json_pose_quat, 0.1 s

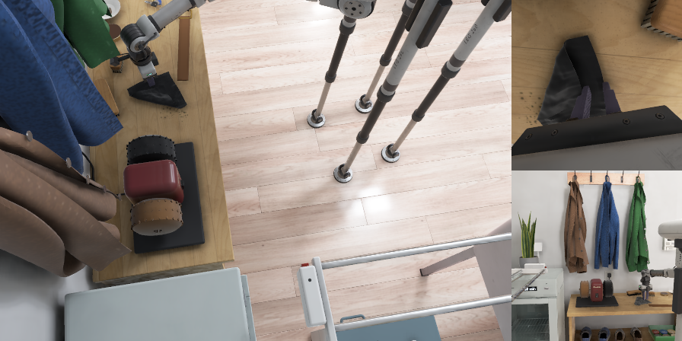R 884 -163 821, 0 -1 -100, 9 -100 1, 23. Camera 877 770 2147, -15 -34 -93, -93 36 1
{"arm": {"position": [0.884, -0.163, 0.821], "rotation": [0.006, 0.999, 0.047, -0.001], "gripper": 0.023}}

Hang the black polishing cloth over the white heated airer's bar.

{"arm": {"position": [0.884, -0.163, 0.818]}}
